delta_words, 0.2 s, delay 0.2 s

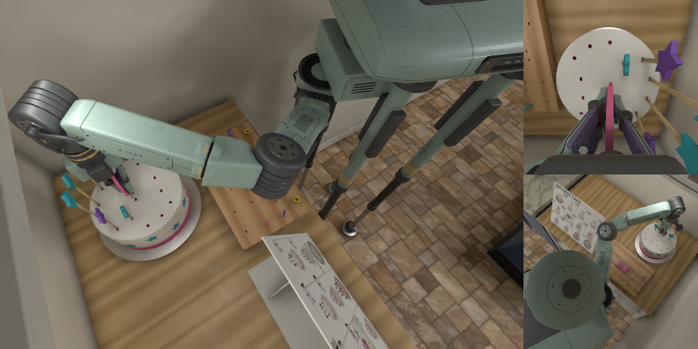R -316 553 267, 0 100 -1, -85 0 -53, 6. Base. Camera 1591, 1 88 47, 100 -1 0

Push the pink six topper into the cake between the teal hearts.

R down 3 close 6
